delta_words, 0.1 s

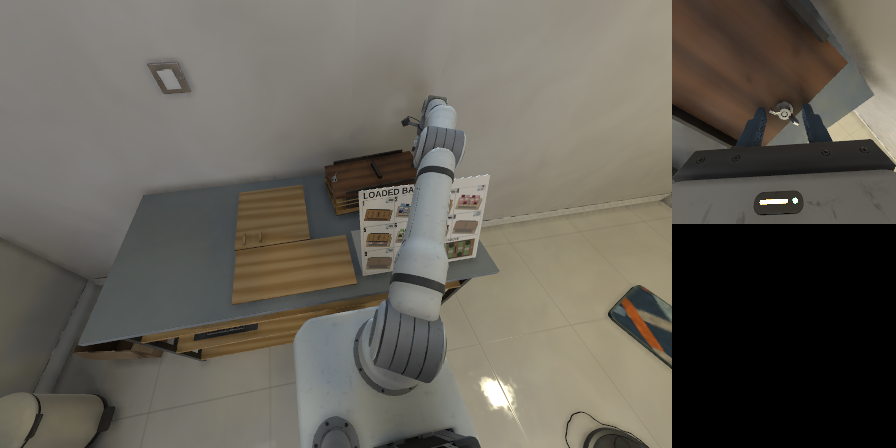R 339 627 802, 0 100 1, 50 -1 87, 47. Base. Head -10 53. Camera 755, 0 80 60, 100 0 0

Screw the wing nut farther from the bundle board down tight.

R right 0 close 40 B500500500
